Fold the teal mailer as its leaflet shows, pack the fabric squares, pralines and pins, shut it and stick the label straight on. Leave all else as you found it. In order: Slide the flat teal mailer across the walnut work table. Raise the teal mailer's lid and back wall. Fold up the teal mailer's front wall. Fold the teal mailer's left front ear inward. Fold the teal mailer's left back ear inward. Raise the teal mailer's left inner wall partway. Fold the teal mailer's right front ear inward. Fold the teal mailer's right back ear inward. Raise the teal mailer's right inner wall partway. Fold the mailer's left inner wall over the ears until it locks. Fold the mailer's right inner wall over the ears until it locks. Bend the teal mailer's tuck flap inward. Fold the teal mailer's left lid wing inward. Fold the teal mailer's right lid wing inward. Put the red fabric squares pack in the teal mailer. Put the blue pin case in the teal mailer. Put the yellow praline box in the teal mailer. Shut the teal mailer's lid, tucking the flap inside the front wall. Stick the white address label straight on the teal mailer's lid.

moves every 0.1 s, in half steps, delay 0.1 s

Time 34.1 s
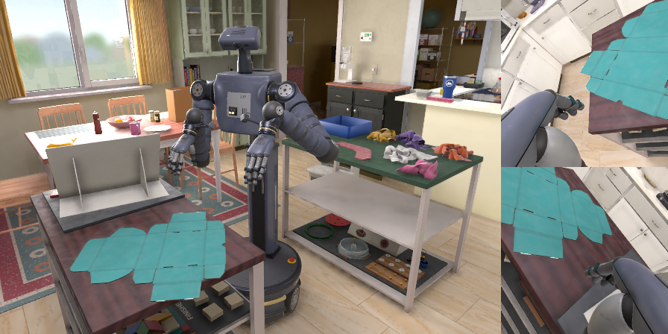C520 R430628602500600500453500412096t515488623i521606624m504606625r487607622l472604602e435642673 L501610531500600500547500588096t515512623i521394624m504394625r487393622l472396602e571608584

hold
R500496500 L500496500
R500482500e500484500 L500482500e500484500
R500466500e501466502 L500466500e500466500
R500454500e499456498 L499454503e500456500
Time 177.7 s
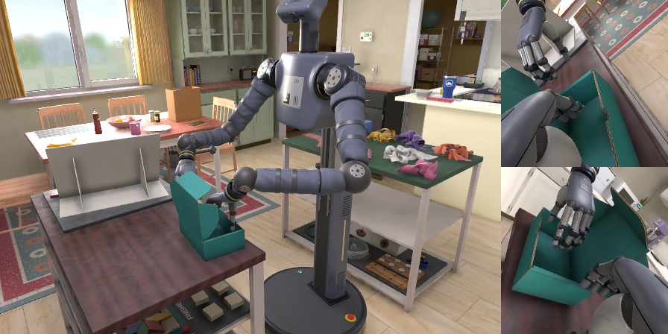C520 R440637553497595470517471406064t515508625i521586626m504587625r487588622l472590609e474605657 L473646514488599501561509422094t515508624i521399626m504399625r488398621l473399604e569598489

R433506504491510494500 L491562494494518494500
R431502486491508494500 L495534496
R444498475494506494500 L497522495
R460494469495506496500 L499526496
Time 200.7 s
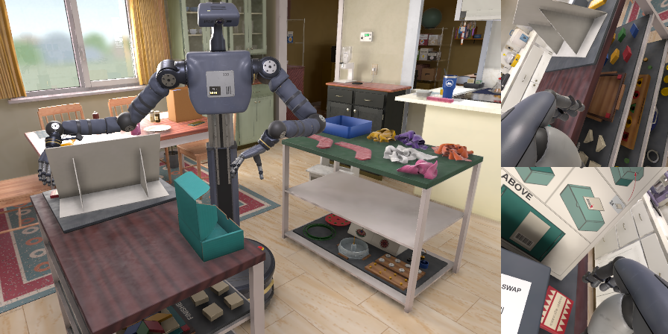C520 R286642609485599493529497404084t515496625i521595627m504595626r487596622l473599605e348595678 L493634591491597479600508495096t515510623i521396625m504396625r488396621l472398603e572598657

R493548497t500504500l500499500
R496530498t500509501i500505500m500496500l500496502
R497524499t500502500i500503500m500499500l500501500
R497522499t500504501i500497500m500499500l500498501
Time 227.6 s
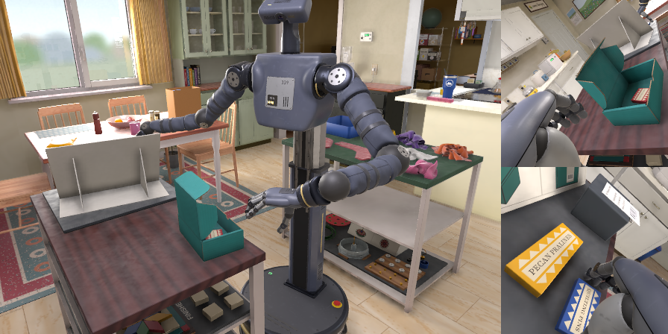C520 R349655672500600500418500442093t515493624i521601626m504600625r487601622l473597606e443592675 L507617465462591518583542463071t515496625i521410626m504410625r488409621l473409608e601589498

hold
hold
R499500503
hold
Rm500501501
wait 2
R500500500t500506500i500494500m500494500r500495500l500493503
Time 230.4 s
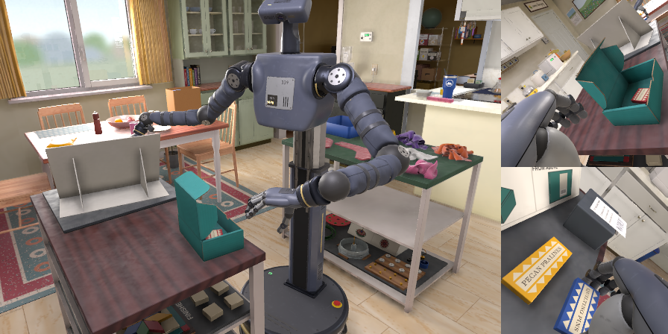C520 R350642672501600500419501441070t515505625i521590625m504591625r487590622l473587609e445590680 L507617465462591518583542463071t515496625i521410626m504410625r488409621l473409608e601589498

R554428440499488481500
R555428439497488481500
R555430439497488481500
R555430439497488481500
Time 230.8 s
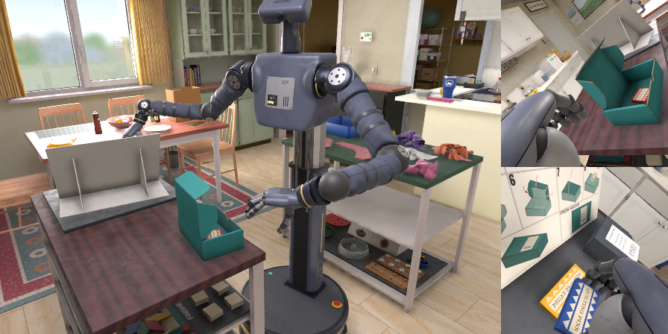C520 R362626659514599500425511434070t515505625i521590625m504591625r487590622l473587609e449587685 L507617465462591518583542463071t515496625i521410626m504410625r488409621l473409608e601589498

R554428440497488481500
R554426440495488482500
R554424440494490484500
R553424443494490487500
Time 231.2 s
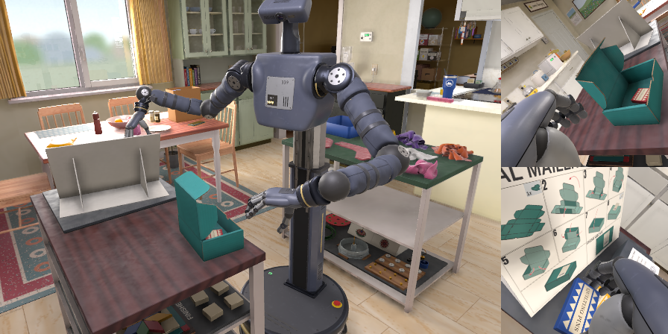C520 R375610646527596500433518428070t515505625i521590625m504591625r487590622l473587609e448584687 L507617465462591518583542463071t515496625i521410626m504410625r488409621l473409608e601589498

R551422444494490487500
R551422444494490487500
R553424443493490490500e481468508
R555428439492488491500e483458514
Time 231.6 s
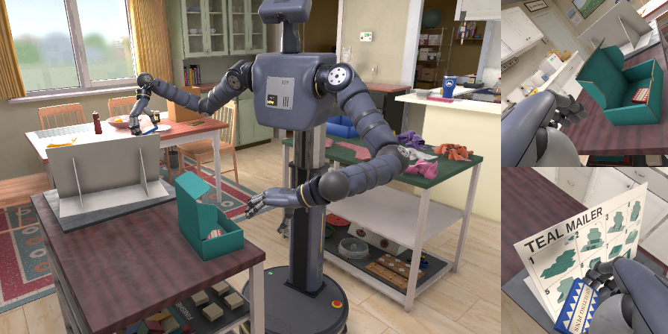C520 R387593634535594498440521423070t515505625i521590625m504591625r487590622l473587609e444581687 L507617465462591518583542463071t515496625i521410626m504410625r488409621l473409608e601589498

R560434436492488491500e479466504
R561440433493490493500
R565456428493488493500
R569474423493486493500
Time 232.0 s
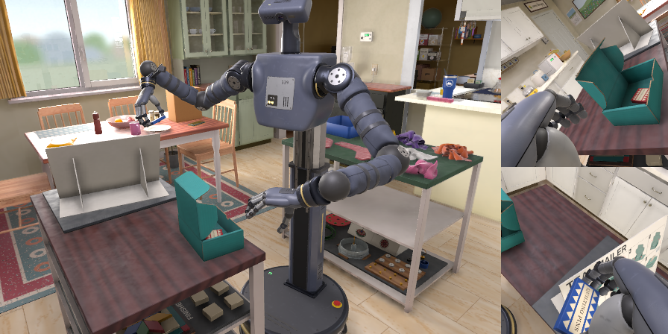C520 R400579619540592497448520417070t515505625i521590625m504591625r487590622l473587609e440574688 L507617465462591518583542463071t515496625i521410626m504410625r488409621l473409608e601589498

R569496420492488496500
R569514420493488497500
R569528423492488498500
R567538424493488500500
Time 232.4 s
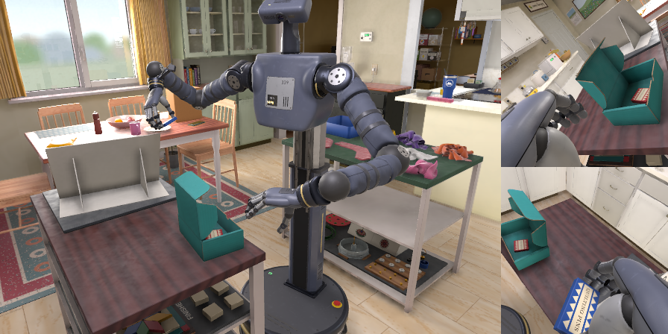C520 R416580602543590498458518411070t515505625i521590625m504591625r487590622l473587609e437572686 L507617465462591518583542463071t515496625i521410626m504410625r488409621l473409608e601589498

R565546425492488503500
R565548425492488506500e487498487
R566550427493490507500
R568550428494490509500
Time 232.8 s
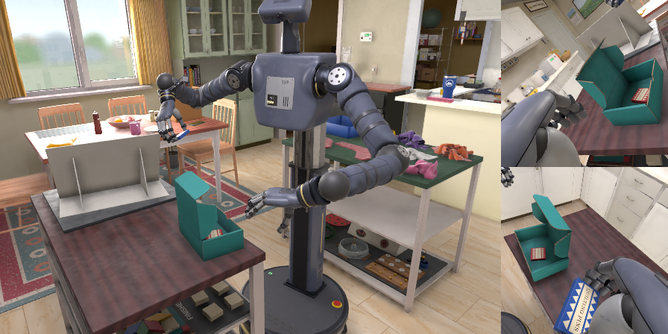C520 R431590586541591498466513407070t515505625i521590625m504591625r487590622l473587609e434571684 L507617465462591517583542463071t515496625i521410626m504410625r488409621l473409608e601589498

R565550432492490510500e469500465
R564550433492490513500e484554443
R563550429493488514500e494590422
R563552424492488517500
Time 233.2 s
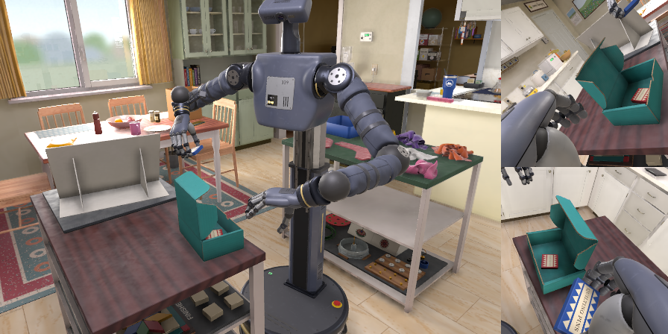C520 R445601571533594497473507404070t515505625i521590625m504591625r487590622l473587609e428572676 L507617465462591518583542463071t515496625i521410626m504410625r488409621l473409608e601589498

R561554423493488519500
R559554422494488521500
R550554423494488521500
R541554424494490521500
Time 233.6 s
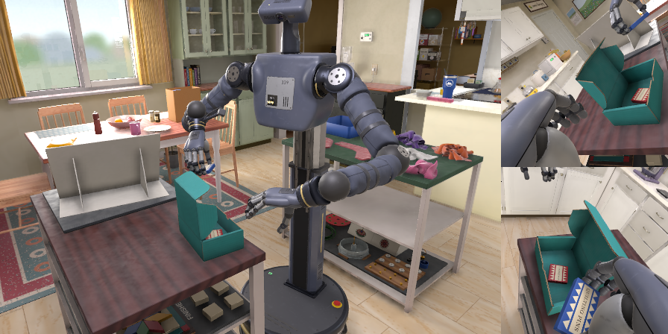C520 R458613554520598496482499402070t515505625i521590625m504591625r487590622l473587609e430592655 L507617465462591518583542463071t515496625i521410626m504410625r488409621l473409608e601589498

R531556424497490521500
R525556423497490521500
R520558419496490522500
R515562415497488524500
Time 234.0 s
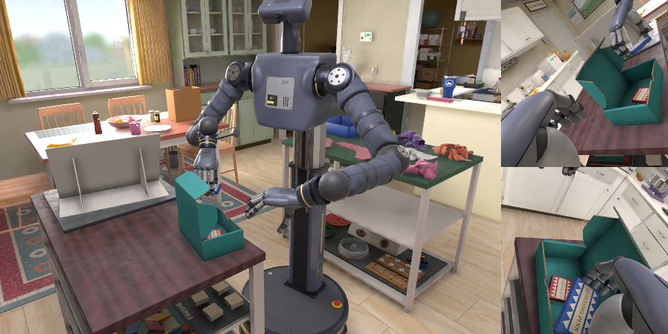C520 R465625537505600494491495401070t515505625i521590625m504591625r487590622l473587609e437604637 L507617465462591517583542463071t515496625i521410626m504410625r488409621l473409608e601589498

R507564413498488526500
R500562418498492523500
R499542448497496514500
R499516484499498506500
